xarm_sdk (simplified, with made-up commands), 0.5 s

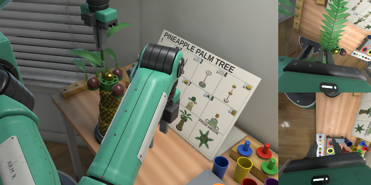R 327 -522 242, 0 0 -100, 98 17 0, 51. L 398 -189 335, -1 0 -100, 14 -99 0, 10. Camera -1 -835 727, 52 60 -61, 76 -65 0
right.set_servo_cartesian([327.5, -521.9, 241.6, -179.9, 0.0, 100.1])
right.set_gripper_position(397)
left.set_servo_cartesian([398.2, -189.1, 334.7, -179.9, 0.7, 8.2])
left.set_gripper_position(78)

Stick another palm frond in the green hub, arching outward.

right.set_servo_cartesian([327.5, -522.0, 241.4, -179.9, 0.0, 100.1])
left.set_servo_cartesian([391.9, -258.3, 337.2, -180.2, 0.0, -5.0])
left.set_gripper_position(1)
